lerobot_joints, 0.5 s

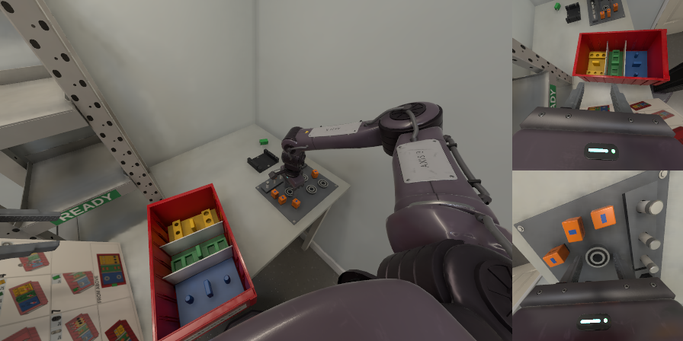R joints 100 50 -129 83 -61 5 -148, 510 -377 28, 0 -9 -100, 100 3 0, 58. L joints 98 88 -72 119 -77 35 -137, 423 259 336, 22 -60 -77, -97 -7 -23, 50. Torso joints 788. Base. Head -24 45. Camera 130 -34 645, 64 -29 -71, -41 -91 0
{"right_j1.pos": 99.6, "right_j2.pos": 49.9, "right_j3.pos": -129.5, "right_j4.pos": 83.3, "right_j5.pos": -61.3, "right_j6.pos": 5.2, "right_j7.pos": -148.4, "right_grip.pos": 53, "left_j1.pos": 97.9, "left_j2.pos": 87.8, "left_j3.pos": -71.8, "left_j4.pos": 119.0, "left_j5.pos": -76.6, "left_j6.pos": 35.5, "left_j7.pos": -136.5, "left_grip.pos": 45, "t1.pos": 788.0, "forward.pos": 0.0, "left.pos": 0.0, "turn_left.pos": 0.0, "pan.pos": -24.3, "tilt.pos": 45.1}

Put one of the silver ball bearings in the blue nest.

{"right_j1.pos": 98.0, "right_j2.pos": 49.3, "right_j3.pos": -129.6, "right_j4.pos": 82.5, "right_j5.pos": -59.8, "right_j6.pos": 4.5, "right_j7.pos": -148.2, "right_grip.pos": 11, "left_j1.pos": 97.9, "left_j2.pos": 87.9, "left_j3.pos": -71.8, "left_j4.pos": 119.0, "left_j5.pos": -76.6, "left_j6.pos": 35.5, "left_j7.pos": -136.6, "left_grip.pos": 45, "t1.pos": 788.0, "forward.pos": -0.1, "left.pos": -0.1, "turn_left.pos": 0.0, "pan.pos": -24.2, "tilt.pos": 45.1}
